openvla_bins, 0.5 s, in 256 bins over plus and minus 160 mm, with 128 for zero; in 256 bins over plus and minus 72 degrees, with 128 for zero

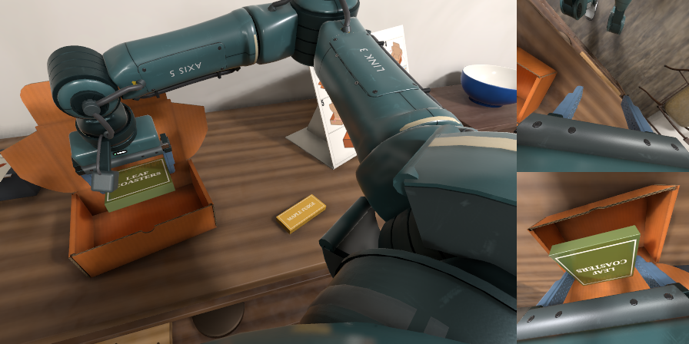R -221 6 460, -13 50 85, -90 30 -32, 108. L -385 167 278, 6 76 65, -64 53 -56, 70. Base. Head -45 42. Camera 448, 0 -74 -67

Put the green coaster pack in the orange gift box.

122 138 137 128 127 127 240 128 128 128 128 128 128 162 128 128 128 128 128
